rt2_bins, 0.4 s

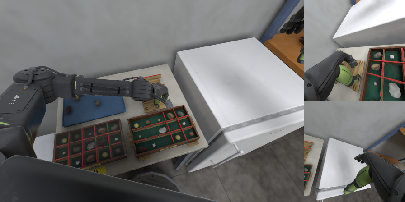R 471 -260 443, 0 0 -100, 100 0 0, 96, tips 15 -12 123, 21 106 124, 4 106 125, -13 107 122, -28 104 102. L 470 50 80, 0 -4 -100, -92 38 -1, 30, tips 15 -24 124, 23 -69 126, 7 -69 125, -10 -40 66, -21 -39 60. Base. Head 12 56. Camera 93 13 658, 54 11 -83, 20 -98 0

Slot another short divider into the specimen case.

0 128 128 128 128 128 128 0 128 128 128 128 128 128 128 128 128 128 128 128 128 128 128 159 147 128 131 129 185 174 128 128 128 128 128 128 128 128 128 128 128 128 128 128 128 128 128 128 128 128
